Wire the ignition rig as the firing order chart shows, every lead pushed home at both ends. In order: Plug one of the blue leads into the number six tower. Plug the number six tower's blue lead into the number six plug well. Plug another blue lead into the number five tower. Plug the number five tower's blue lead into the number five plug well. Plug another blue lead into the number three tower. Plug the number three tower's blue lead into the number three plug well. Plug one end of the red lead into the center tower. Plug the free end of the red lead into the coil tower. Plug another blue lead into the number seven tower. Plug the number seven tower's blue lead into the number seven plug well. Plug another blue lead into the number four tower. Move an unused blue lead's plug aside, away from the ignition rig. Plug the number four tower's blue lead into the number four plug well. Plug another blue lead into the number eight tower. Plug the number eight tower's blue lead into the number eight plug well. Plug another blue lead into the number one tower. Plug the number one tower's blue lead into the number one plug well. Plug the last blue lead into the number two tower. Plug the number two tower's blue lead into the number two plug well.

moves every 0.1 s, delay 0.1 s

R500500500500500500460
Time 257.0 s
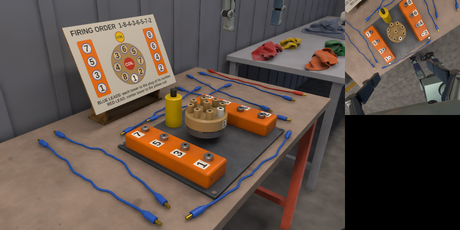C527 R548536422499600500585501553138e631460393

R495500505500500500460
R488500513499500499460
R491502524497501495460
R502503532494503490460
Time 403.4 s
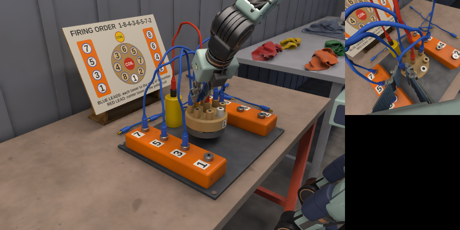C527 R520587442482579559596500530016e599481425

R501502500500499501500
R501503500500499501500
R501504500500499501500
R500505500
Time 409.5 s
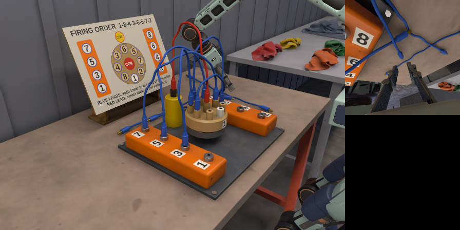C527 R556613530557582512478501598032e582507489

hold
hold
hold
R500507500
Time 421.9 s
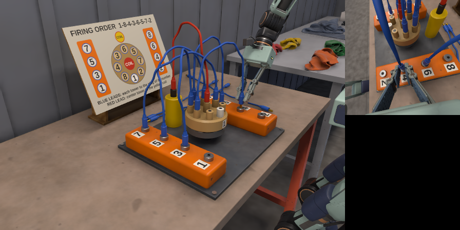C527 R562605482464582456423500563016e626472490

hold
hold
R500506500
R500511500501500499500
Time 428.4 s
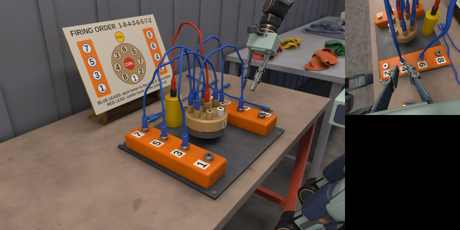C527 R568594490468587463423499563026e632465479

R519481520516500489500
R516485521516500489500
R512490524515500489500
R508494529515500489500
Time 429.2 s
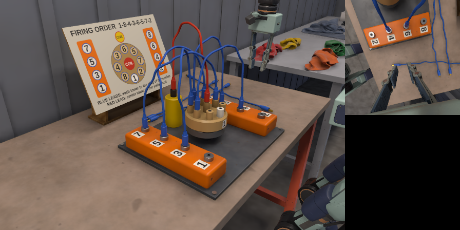C527 R579584515500600509422494562032e633462468

R489517547515500488500
R488520547515500488500
R488521549515500487500
R487522549515500487500
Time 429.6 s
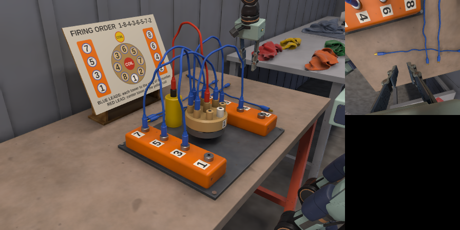C527 R574591532515595527421495562032e620468475

R486522548515500488500
R486523547515499488500
R486524546514498487500
R485526544514498487500
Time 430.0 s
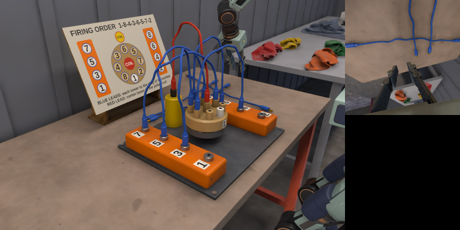C527 R568601556534581548421497561032e594488484

R487528542513498488500
R491531537511498490500
R496530528508498493500
R499524516505499497500
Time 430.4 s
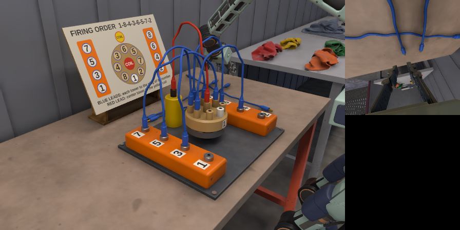C527 R563611571544567560420500559032e582506488

R501516507502499499500
R501508502
hold
hold
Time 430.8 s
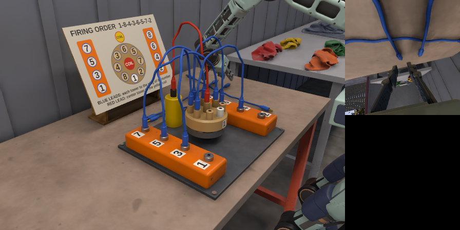C527 R563619576546563563419500559032e578514489

hold
hold
R501506500499499501500
R502512500497498503500
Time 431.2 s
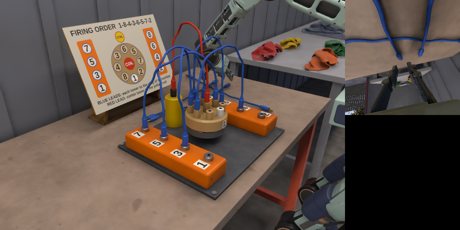C527 R563619576545563563419500558032e578514489

R502515500497498503500
R501515500497499502500
R500515499
R500512500499500501500
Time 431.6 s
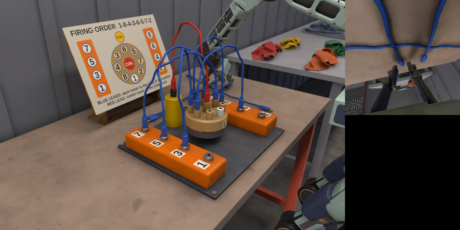C527 R563626576542567561418500557032e578516492

R500506500
hold
hold
R500500500500499500468
hold
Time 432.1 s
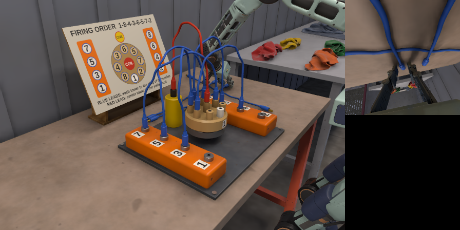C527 R563628576541568561418499557032e578516492

R499500500500500500500
hold
R500500500
hold
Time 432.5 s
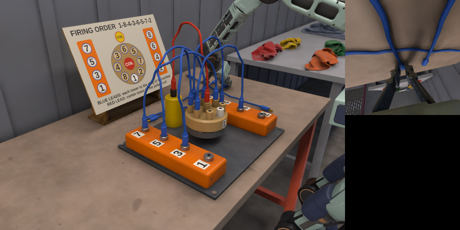C527 R563628576541568561417499556016e578517492

hold
hold
R508491503499501501500
R517482506498502502500
R529475508496506506500
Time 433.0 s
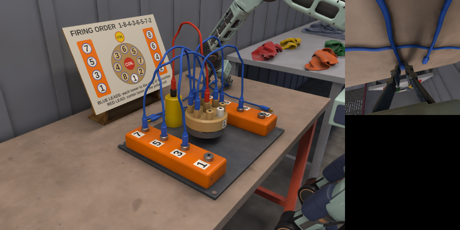C527 R567624577541569560418499557016e581512493

R536474507494509509500
R537476506493511511500
R536480504493512512500
R533484502493513513500
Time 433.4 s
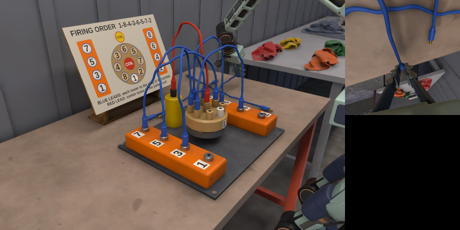C527 R582614580537580547428493569016e595496498

R531486500494513514500
R528488496495513513500
R524490491497514512500
R519491485498516511500
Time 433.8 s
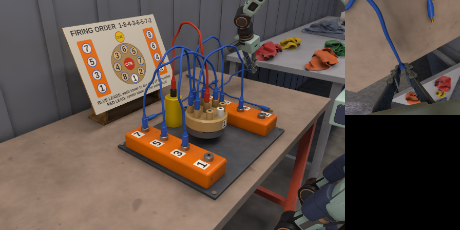C527 R593609579529589536443486581016e607488501

R515492480498517509500
R511492476499517508500
R508493472500517507500
R506493469500518506500
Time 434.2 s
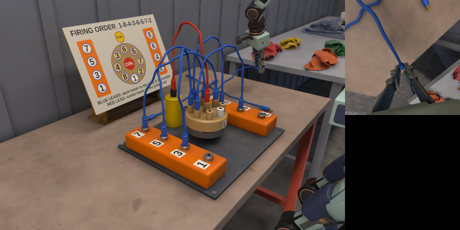C527 R600605568524593527471480594016e616479496

R504494467500518505500
R502495465500518505500
R500495464501518505500
R499495462501519504500
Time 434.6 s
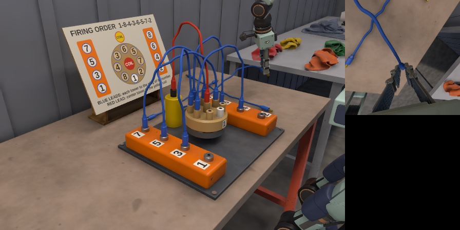C527 R601602553522595522499478597016e619473487

R498495461500519503500
R497495460500519503500
R496495460501518503500
R495496459501518503500
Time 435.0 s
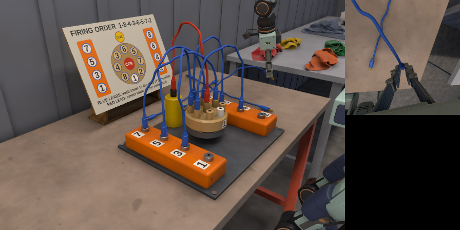C527 R600600538523596517524477594016e620469480

R494496458501519502500
R494496457501519502500
R493496457501519502500
R493496456501519502500
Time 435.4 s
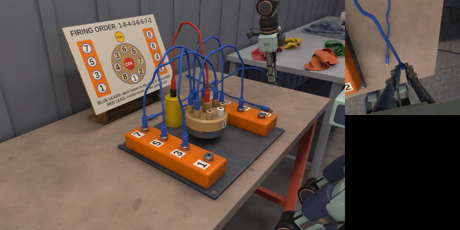C527 R597599517524596513553476582016e623465469

R492497455500519502500
R491497456500519502500
R491497455501519501500
R490497454501519501500
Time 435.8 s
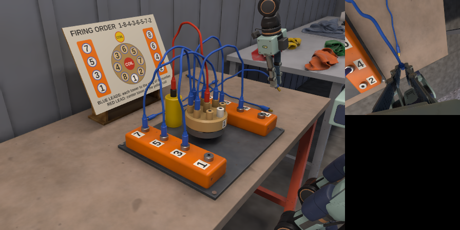C527 R594597497524597507574477563016e626463462

R490497455500519501500
R489496454500519501500
R488496454501519501500
R488497454502519502500
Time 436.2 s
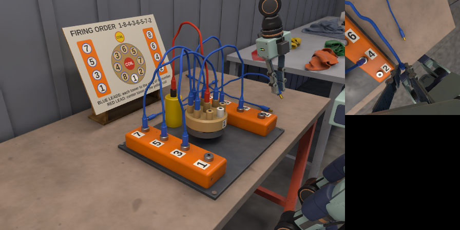C527 R590596477524597502589477539016e628462457

R488497455502519502500
R487496454501519502500
R485496453502519501500
R485496454503519501500
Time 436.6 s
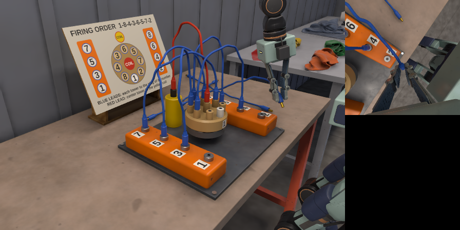C527 R585594459522598499596478515016e629462454

R484495454503519501500
R482495453504518502500
R479495453505518502500
R476494453506518501500
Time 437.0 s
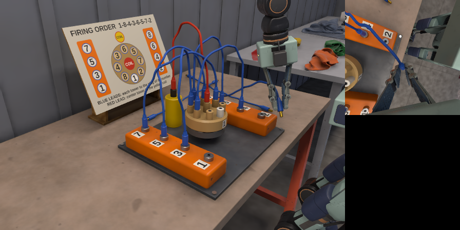C527 R577592436520598500597480483016e625463448

R473492455508516500500
R467491460511513500500
R462490468513508500500
R460490484515500500500
